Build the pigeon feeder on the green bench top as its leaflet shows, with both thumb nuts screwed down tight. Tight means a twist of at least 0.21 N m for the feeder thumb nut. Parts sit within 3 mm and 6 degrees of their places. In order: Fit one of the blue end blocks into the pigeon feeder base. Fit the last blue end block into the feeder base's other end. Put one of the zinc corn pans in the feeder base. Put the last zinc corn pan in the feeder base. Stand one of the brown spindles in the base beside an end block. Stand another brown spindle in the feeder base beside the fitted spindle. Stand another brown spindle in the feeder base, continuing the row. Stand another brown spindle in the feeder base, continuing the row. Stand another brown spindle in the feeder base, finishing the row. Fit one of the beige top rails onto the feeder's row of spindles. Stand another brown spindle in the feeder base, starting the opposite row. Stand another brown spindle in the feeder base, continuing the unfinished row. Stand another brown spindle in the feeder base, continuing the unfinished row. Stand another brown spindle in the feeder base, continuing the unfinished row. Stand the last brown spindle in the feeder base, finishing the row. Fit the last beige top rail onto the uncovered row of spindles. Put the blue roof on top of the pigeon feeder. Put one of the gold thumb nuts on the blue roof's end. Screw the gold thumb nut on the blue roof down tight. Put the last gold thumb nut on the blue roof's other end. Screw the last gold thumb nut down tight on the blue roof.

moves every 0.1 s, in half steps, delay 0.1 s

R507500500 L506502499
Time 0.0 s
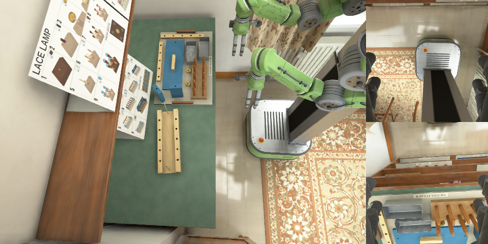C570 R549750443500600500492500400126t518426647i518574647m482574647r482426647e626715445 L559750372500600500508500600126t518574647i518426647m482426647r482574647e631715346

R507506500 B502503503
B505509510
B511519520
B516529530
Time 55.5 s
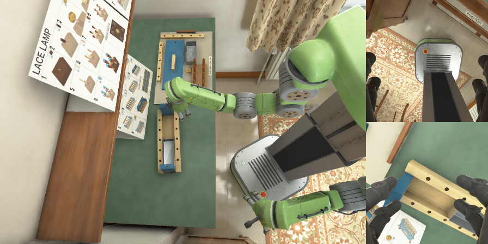C570 R475766362494600508549510413075t519454646i518546646m482546646r482455646e553734350 L557761242500600500454500589126t518574647i518426647m482426647r482574647e631726259

R530502638497574501500
R530504638497574501500
R531506637497574501500
R531508637497576501500
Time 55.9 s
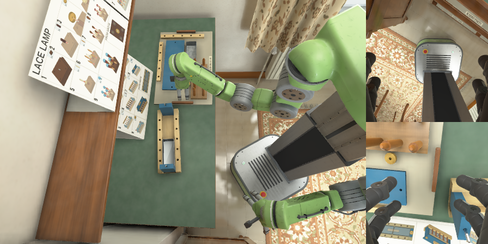C570 R480766390497600507498506400075t519454646i518546646m482546646r482455646e551734361 L557761242500600500454500589126t518574647i518426647m482426647r482574647e631726259

R531508637498576499500
R531510637498576499500
R528514634500578500500
R524522632500582500500
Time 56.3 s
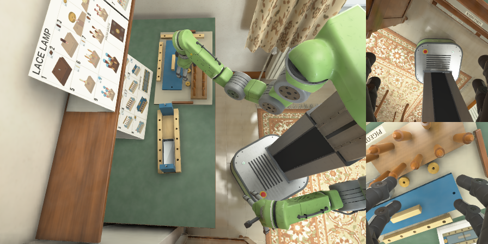C570 R486768418501600504447504415075t519454646i518546646m482546646r482455646e547733375 L557761242500600500454500589126t518574647i518426647m482426647r482574647e631726259

R517536628501588503500
R510548621500590504500
R505554602501582506500
R503550579501570506500
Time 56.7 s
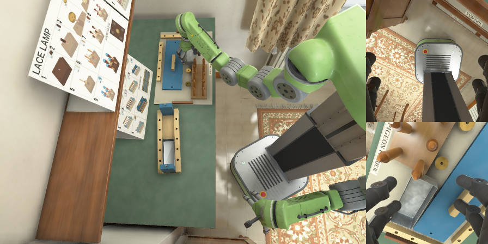C570 R489775445503600501408503461075t519454646i518546646m482546646r482455646e543731392 L557761242500600500454500589126t518574647i518426647m482426647r482574647e631726259

R502540553501552506500
R501526533501536506500
R502514515502518504500
hold
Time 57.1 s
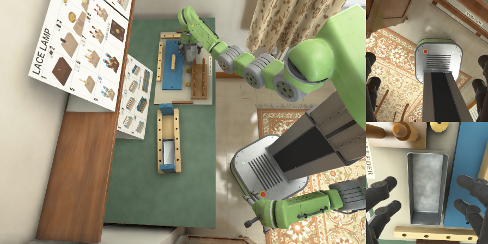C570 R489784459501600499400501501075t519454646i518546646m482546646r482455646e541723401 L557761242500600500454500589126t518574647i518426647m482426647r482574647e631726259

hold
hold
R504510493
R506522490
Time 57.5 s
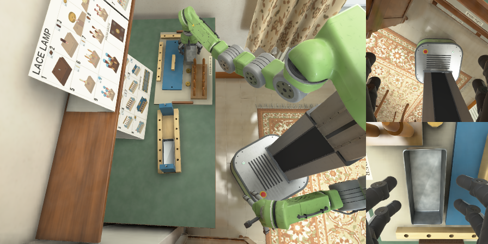C570 R489785459500600500400500502075t519454646i518546646m482546646r482455646e541723401 L557761242500600500454500589126t518574647i518426647m482426647r482574647e631726259

R508532491
R506532494501502503500
R505528496
R505522496
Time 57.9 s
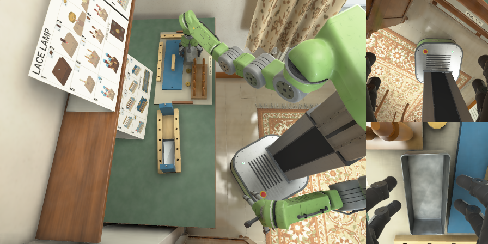C570 R489790458500600500400500502075t519454646i518546646m482546646r482455646e542725400 L557761242500600500454500589126t518574647i518426647m482426647r482574647e631726259

R507512497500500500500
hold
hold
R504498498t500503500i500497500m500497500r500503500
Rt500509500i500491500m500491500r500509500
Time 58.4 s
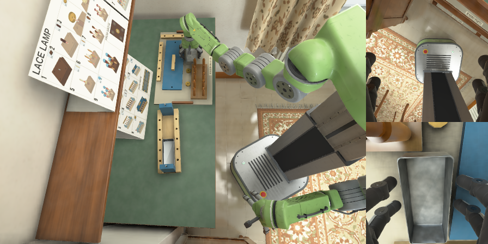C570 R489793458500600500400500503075t519454646i518546646m482546646r482455646e542725400 L557761242500600500454500589126t518574647i518426647m482426647r482574647e631726259

Rt500503500i500496500m500496500r500504500
Rt500511499i500483498m500483498r500517498
Rt500503500i500497500m500497500r500503500
Rt500505500r500499500
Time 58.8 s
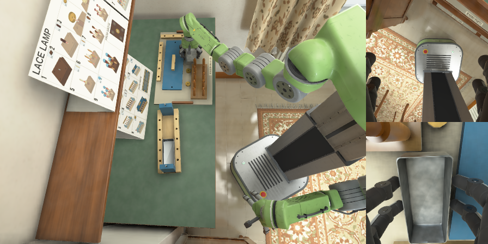C570 R489793458499600500400499503058t519462646i518537646m482537646r482463646e542725400 L557761242500600500454500589126t518574647i518426647m482426647r482574647e631726259

Rt500509499i500487498m500487498r500514498
Rt500519496i500471493m500471493r500530493
Rt500527492i500459486m500459486r500540486
Rt500525493i500463488m500463488r500537488
Rt500522495i500468491m500468491r500533491
Rt500519495i500471492m500471492r500529492
Rt500517496i500474493m500474493r500527493
Rt500516497i500475494m500475494r500525494
Ri500476495m500476495r500524495
R508498495t500515497i500477495m500477495
hold
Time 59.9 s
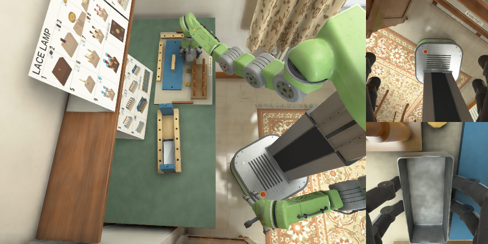C570 R489793458499600500400499503056t519463646i518536646m482536646r482464646e542725400 L557761242500600500454500589126t518574647i518426647m482426647r482574647e631726259

hold
hold
R506486499
R503470499
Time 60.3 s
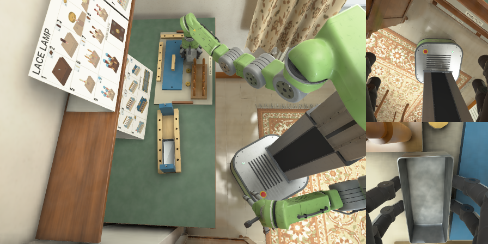C570 R489793458499600500400499503056t519463646i518536646m482536646r482464646e542726399 L557761242500600500454500589126t518574647i518426647m482426647r482574647e631726259

R494448501502498501500
R482432498502496501500
R465422476503498502500
R453422447503500502500
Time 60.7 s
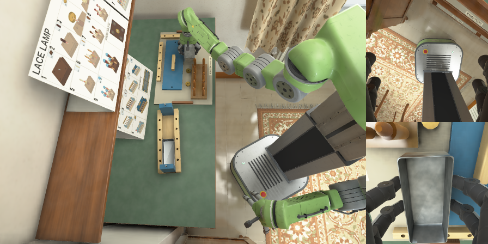C570 R486782458499600501400499501056t519463646i518536646m482536646r482464646e541724400 L557761242500600500454500589126t518574647i518426647m482426647r482574647e631726259

R453432412503500502500
R459438390
R469448375500498500500
R475452369500498500500
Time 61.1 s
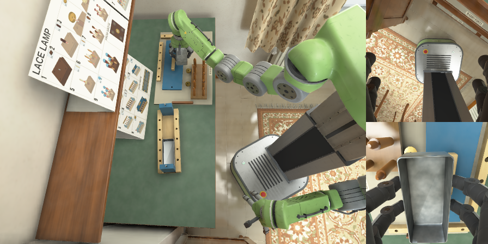C570 R476769440497600504400497501056t519463646i518536646m482536646r482464646e538727391 L556761242500600500454500589126t518574647i518426647m482426647r482574647e631726259

R480458368500498500500
R483460367500498500500
R484464366
R486466367499496497500
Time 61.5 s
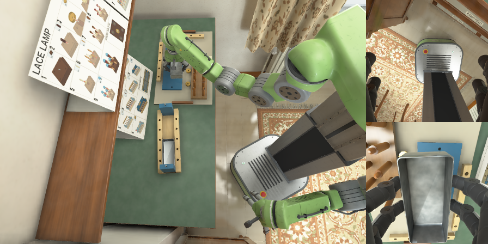C570 R470759411496600506400496500056t519463646i518536646m482536646r482464646e537730374 L557761242500600500454500589126t518574647i518426647m482426647r482574647e631726259

R488468363500496500500
R488468363
R489474362503498499500
R488480363504496498500
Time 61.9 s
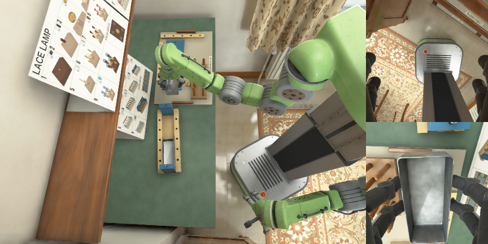C570 R466754387495600507400495498056t519463646i518536646m482536646r482464646e539725364 L557761242500600500454500589126t518574647i518426647m482426647r482574647e631726259

R486488362503496499500
R488494363503496499500
R490506364503494499500
R490520372
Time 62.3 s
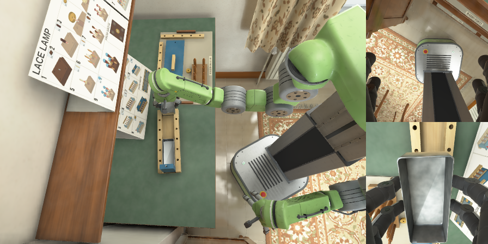C570 R462752356495599511400496494056t519463646i518536646m482536646r482464646e539721348 L557761242500600500454500589126t518574647i518426647m482426647r482574647e631726259

R490546390497498498500
R493570416490500496500
R496594453486502496500
R497604482485504498500
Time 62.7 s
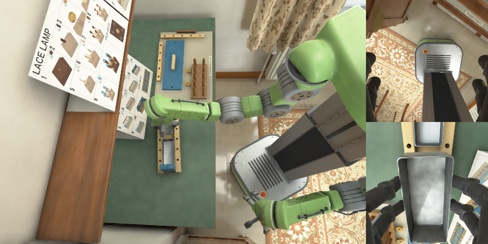C570 R459763338498600508400498494056t519463646i518536646m482536646r482464646e536727342 L557761242500600500454500589126t518574647i518426647m482426647r482574647e632726259

R501590503488504497500
R504560512491502499500
R505528510
hold
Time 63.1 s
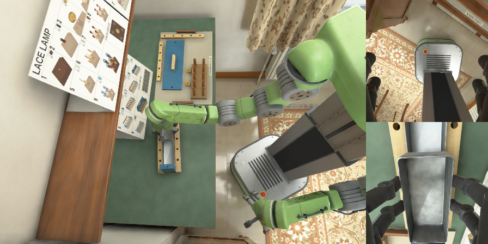C570 R457780338500600501400500496056t519463646i518536646m482536646r482464646e536739343 L556761242500600500454500589126t518574647i518426647m482426647r482574647e632726259

hold
R508498502500500500500
R510496506
R509498520
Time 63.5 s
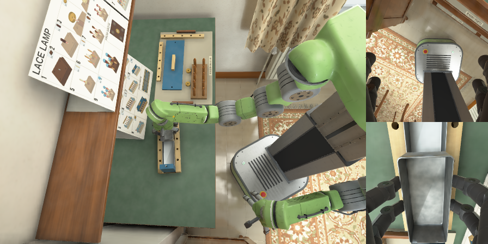C570 R457780338499600500400499496056t519463646i518536646m482536646r482464646e536739344 L557761242500600500454500589126t518574647i518426647m482426647r482574647e632726259

R507502530498500499500
R505506529
R507508523
R507512511
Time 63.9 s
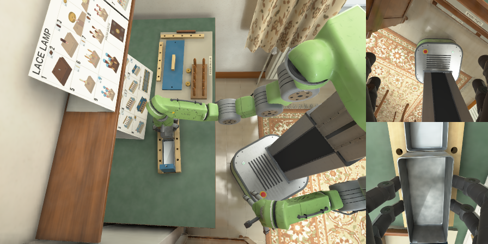C570 R457781343500600499400500496056t519463646i518536646m482536646r482464646e536739346 L557761242500600500454500589126t518574647i518426647m482426647r482574647e632726259

R507514504
R506518501
R506522501
R506524501
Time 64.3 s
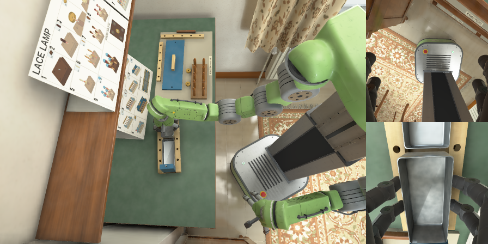C570 R457784343500600500400500496056t519463646i518536646m482536646r482464646e536741346 L557761242500600500454500589126t518574647i518426647m482426647r482574647e632726259

R506524501
R506522501
R506520501
R506514501
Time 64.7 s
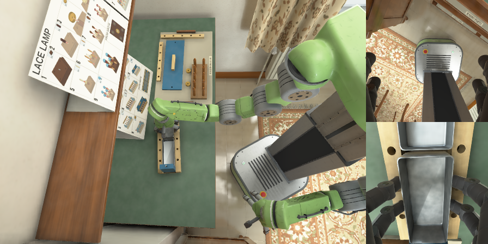C570 R457790343500600499400500496056t519463646i518536646m482536646r482464646e537742346 L557761242500600500454500589126t518574647i518426647m482426647r482574647e632726259

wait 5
R507498504
hold
hold
Rt500508499i500488498m500488498r500512498
Rt499500500i500499500m500499500r500501500
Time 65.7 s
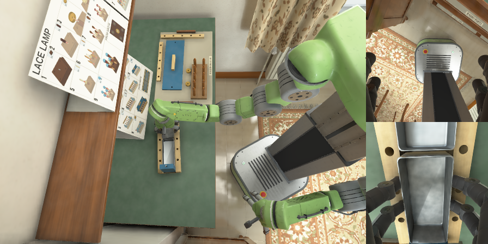C570 R457791344500600499400500496058t518463646i518536646m482537646r482463646e538743346 L557761242500600500454500589126t518574647i518426647m482426647r482574647e632726259

Rt500499500i500501500m500501500r500499500
Rt500499500i500501500m500501500r500499500
Rt500498500i500502500m500502500r500498500
Rt500497500i500502500m500502500r500498500
Rt500494500i500506500m500507500r500494500
Rt500496500m500505500r500495500
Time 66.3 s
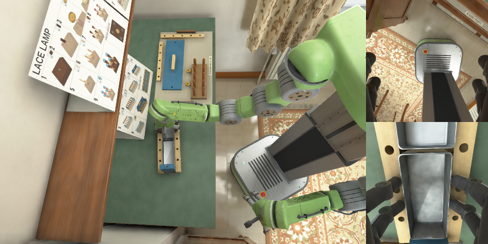C570 R457791344500600500400500496064t518459646i518539646m482539646r482460646e538743346 L557761242500600500454500589126t518574647i518426647m482426647r482574647e632726259

hold
hold
R506488501
R506468501
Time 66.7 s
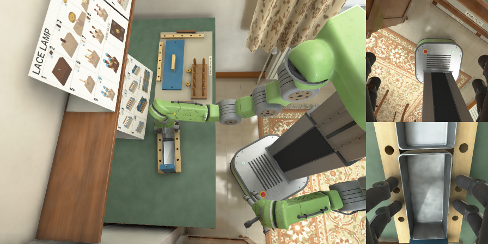C570 R457791344500600500400500496071t518456646i518544646m482544646r482456646e537743346 L557761242500600500454500589126t518574647i518426647m482426647r482574647e632726259

R514444508500490500500t500506500i500494500m500494500r500506500
R525428520500472500500t500512500i500489500m500489500r500512500
R542432535499446497500t500512500i500488500m500488500r500512500
R557446549500424496500t500512500i500488500m500488500r500512500
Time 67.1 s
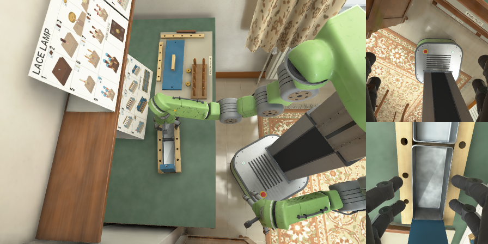C570 R460780346499600499401499483056t518464646i518537647m482537647r482463646e538741347 L556761242500600500454500589126t518574647i518426647m482426647r482574647e632726259

R564462560500408496500t500512500i500488500m500488500r500512500
R563474565499404497500t500504500i500495500m500496500r500505500
R560482567499402497500t500507498i500489497m500489497r500511497
R556486570499402497500t500502500i500498500m500498500r500502500
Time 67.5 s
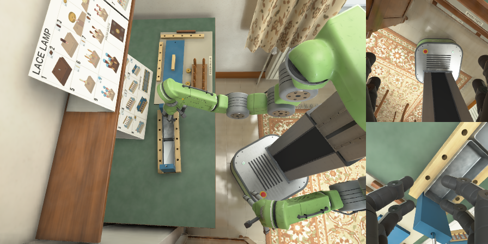C570 R471772358500600499430500428034t518475646i518526647m482526647r482474646e546736351 L557761242500600500454500589126t518574647i518426647m482426647r482574647e632726259

R549488573499402497500t500502500i500497500m500497500r500503500
R545490575501402498500t500510497i500485496m500485496r500515496
R542492577501404498500t500501501i500499501m500499501r500500501
R541494579500404500500t500505499i500493498m500493498r500506498
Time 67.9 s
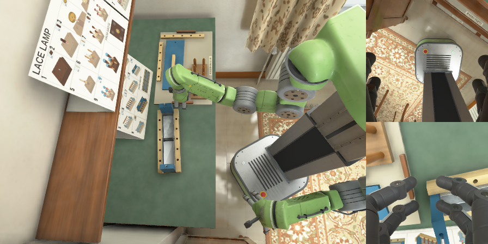C570 R480770373501600500492500400017t518483645i518516644m482516644r482485644e553731355 L557761242500600500454500589126t518574647i518426647m482426647r482574647e631726259

R538500575500408500500t500495502i500507502m500506502r500493502
R540506569501414503500t500497501r500496502
R536510555501430503500i500505502m500505502
R531512538499448502500r500498501
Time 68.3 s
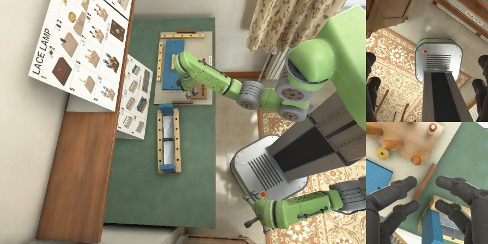C570 R487770388500600500552500415024t518480646i518520646m482519646r482480646e558727358 L557761242500600500454500589126t518574647i518426647m482426647r482574647e631726259

R521510520500470500500
R512504507
hold
R504500500
